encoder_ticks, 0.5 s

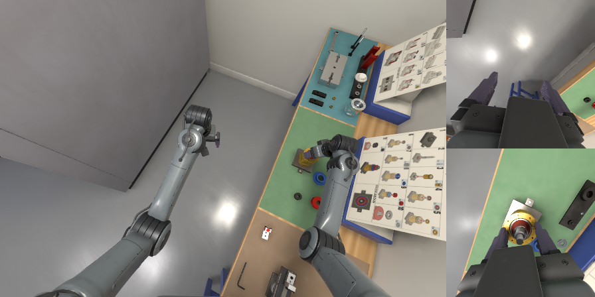R joints 14 2 28 77 -15 -82 -23, 514 -413 111, 19 4 -98, 18 -98 0, 58. L joints 19 -5 -21 86 8 -106 14, 513 83 217, 0 0 -100, 0 -100 0, 94. Torso joints 681. Base. Camera 216 1 928, 36 1 -93, 2 -100 0
2205,2070,2370,2929,1873,1119,1783,58,2269,1989,1811,3027,2139,840,2203,94,681,0,0,2048

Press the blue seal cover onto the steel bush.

2189,2065,2398,2972,1865,1078,1781,58,2269,1989,1810,3027,2139,840,2203,94,681,0,0,2048
